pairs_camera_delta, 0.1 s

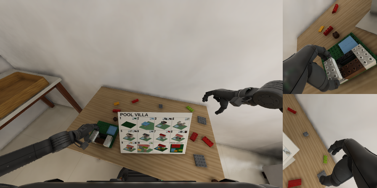R 372 63 503, 0 68 73, -26 -71 66, 68, tips 15 5 124, 23 89 125, 6 89 125, -10 40 66, -21 39 59. L -318 275 628, 0 68 73, -28 70 -66, 58, tips 16 -10 124, 24 -83 125, 6 -83 125, -10 -43 56, -22 -42 51. Base. Head 0 47. Camera 724, 0 -68 -73

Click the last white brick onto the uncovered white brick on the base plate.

R: position x=+0 y=+0 z=+0 thumb thumb_x=+0 thumb_y=+0 thumb_z=+0 middle middle_x=+0 middle_y=+0 middle_z=+0 ring ring_x=+0 ring_y=+1 ring_z=-1 little little_x=+1 little_y=+0 little_z=-1 | L: position x=-2 y=+2 z=+4 rotation rx=+0.0 ry=-0.3 rz=-0.4 grip=-15 thumb thumb_x=+2 thumb_y=-21 thumb_z=-3 index index_x=-1 index_y=+10 index_z=-1 middle middle_x=+0 middle_y=+11 middle_z=-3 ring ring_x=+0 ring_y=+0 ring_z=+0 little little_x=+0 little_y=+0 little_z=+0 | base forward=+0 left=+0 turn_left=+0.0
